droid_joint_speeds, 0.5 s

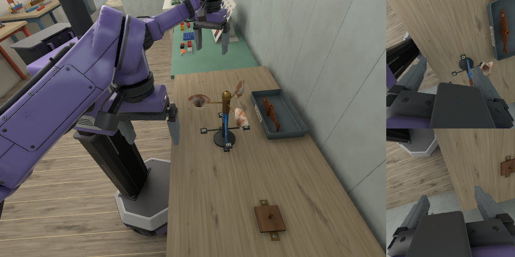R joints 114 71 100 128 -7 -142 19, 343 -247 1091, 0 0 -100, 99 17 0, 94. L joints 102 54 111 118 -7 -149 -155, 387 192 1101, 1 0 -100, 96 -27 1, 94. Torso joints 702. Base. Camera 529 -489 1402, -24 65 -72, 96 26 -8

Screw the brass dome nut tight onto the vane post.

[0.00, 0.00, 0.00, 0.00, 0.00, 0.00, 0.00, 0.00, 0.00, 0.01, 0.00, 0.01, 0.00, 0.00, 0.00, 0.00, 0.000, 0.000, 0.000, 0.000]
